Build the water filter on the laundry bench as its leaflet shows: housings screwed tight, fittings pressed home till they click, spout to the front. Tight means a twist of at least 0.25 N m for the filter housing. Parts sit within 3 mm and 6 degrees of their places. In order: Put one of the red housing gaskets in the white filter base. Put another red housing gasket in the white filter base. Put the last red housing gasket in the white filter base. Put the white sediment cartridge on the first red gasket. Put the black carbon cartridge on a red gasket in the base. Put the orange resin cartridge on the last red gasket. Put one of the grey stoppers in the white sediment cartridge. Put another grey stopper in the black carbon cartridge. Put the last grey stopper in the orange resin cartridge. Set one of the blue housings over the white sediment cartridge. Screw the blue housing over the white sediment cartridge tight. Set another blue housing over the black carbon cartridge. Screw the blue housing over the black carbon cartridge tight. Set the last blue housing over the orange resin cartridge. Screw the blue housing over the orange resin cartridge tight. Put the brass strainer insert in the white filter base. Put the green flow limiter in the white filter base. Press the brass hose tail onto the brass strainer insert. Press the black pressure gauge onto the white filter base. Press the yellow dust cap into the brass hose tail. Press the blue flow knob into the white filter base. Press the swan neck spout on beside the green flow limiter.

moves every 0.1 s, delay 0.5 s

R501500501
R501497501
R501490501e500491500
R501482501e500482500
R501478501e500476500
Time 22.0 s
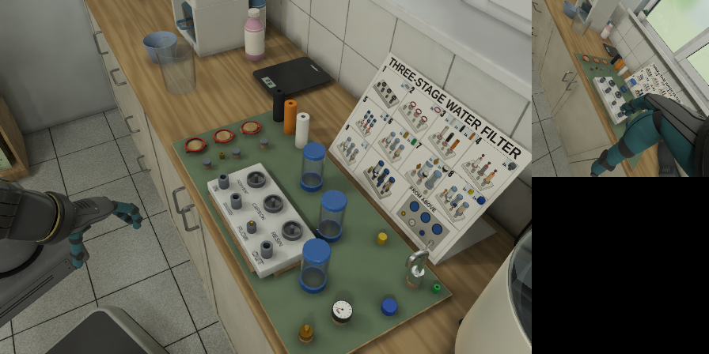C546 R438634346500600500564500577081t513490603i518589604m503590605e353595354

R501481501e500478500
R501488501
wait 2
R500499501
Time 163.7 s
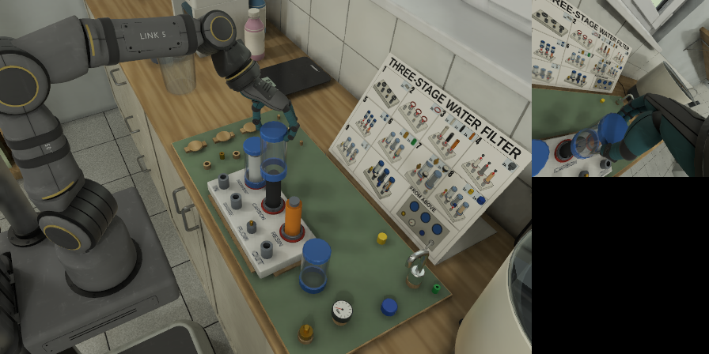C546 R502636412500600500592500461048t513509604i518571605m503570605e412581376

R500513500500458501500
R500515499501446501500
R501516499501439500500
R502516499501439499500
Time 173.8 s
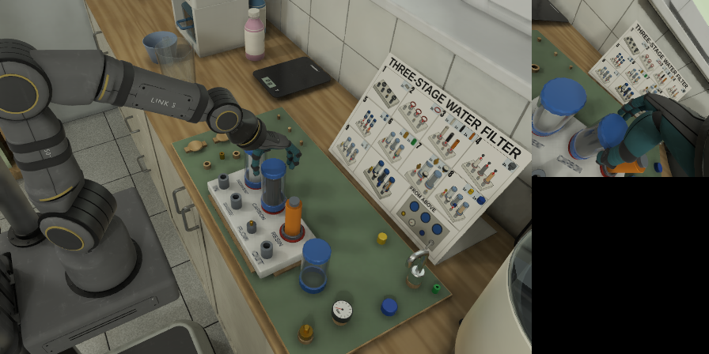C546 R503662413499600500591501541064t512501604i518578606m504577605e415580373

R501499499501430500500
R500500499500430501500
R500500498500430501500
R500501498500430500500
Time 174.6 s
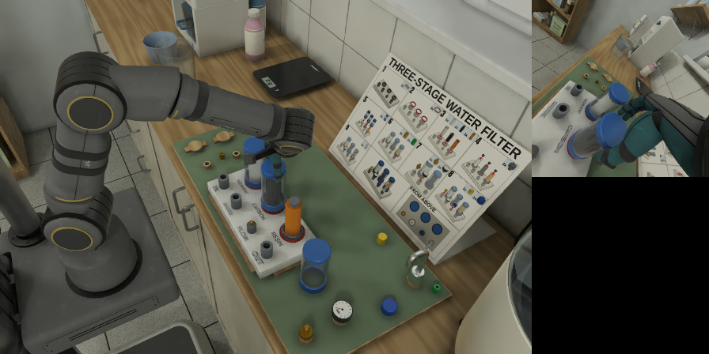C546 R503662413500600500472500596064t512501604i518578606m504577605e443585371

R500499499499475500500
R500499499
hold
R500500500500500500500
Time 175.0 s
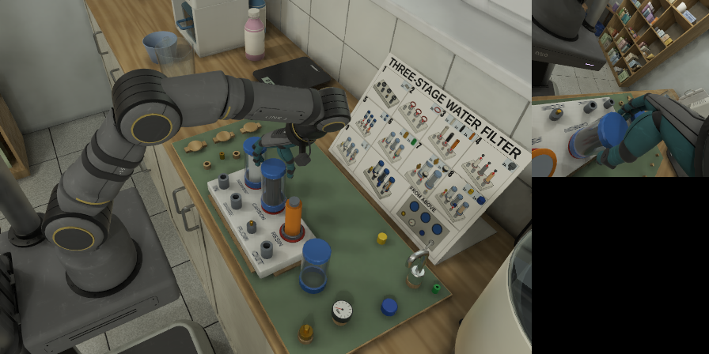C546 R503662413500600501411500545064t512501604i518578606m504577605e458595375

hold
Rt500506500i500496500m500495500
Rt500507500i500491500m500490500
Ri500489500m500493500
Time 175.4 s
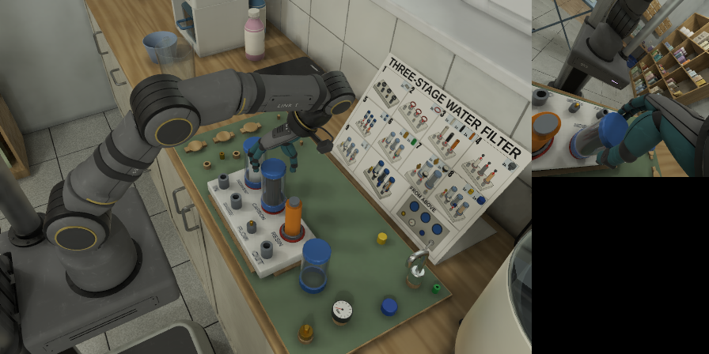C546 R503662413500600500400500508064t512501604i518578606m504577605e461598379

Rt500506500i500496500m500495500
Rt500502501i500501500m500499500
Rt500507501i500497500m500498500
Rt501512499i500492499m500496499
Rt501517498i499488499m500494499
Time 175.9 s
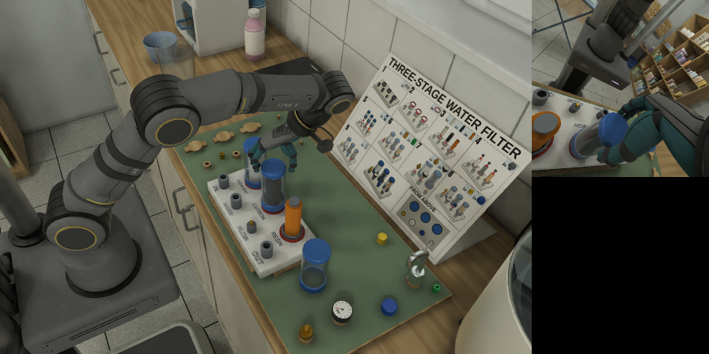C546 R503662413500600500400500508057t513504604i518574606m504573605e461599379

R501500500500505500500m500493499
R501500500500516500500t501517498i499488499m500492499
R501500500500531500500
R500500499500547500500t501516498
R500500500500559500500
R500499500501566500500
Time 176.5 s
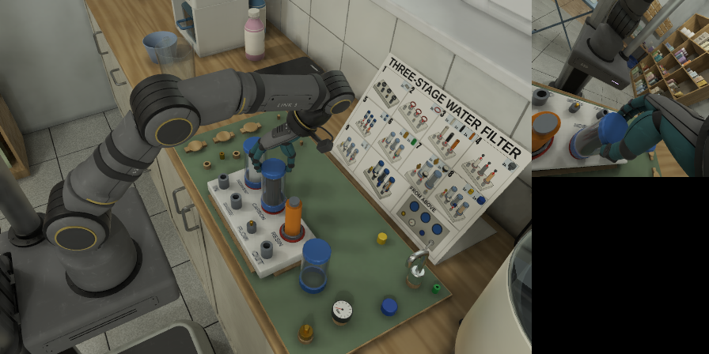C546 R503662413500600500400500508049t512509605i518571605m503571605e461598379

R501499500501568500500
R501499500501568500500
R501500500500568500500
R501500500500568500500
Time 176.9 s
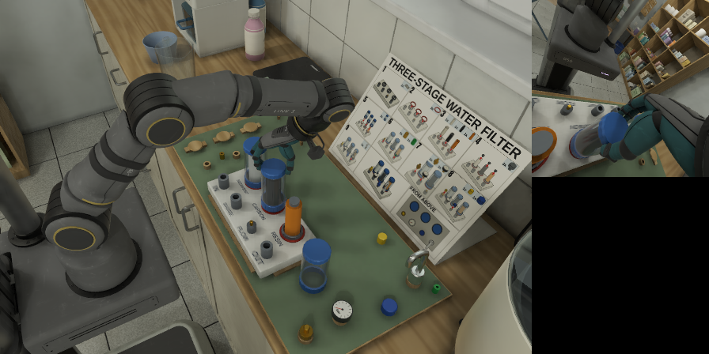C546 R503662413500600500407500537048t513509605i518571605m503570605e459596376

R501500500500568500500
R501500500500568500500
R501500500500565500500
R501500500500559499500
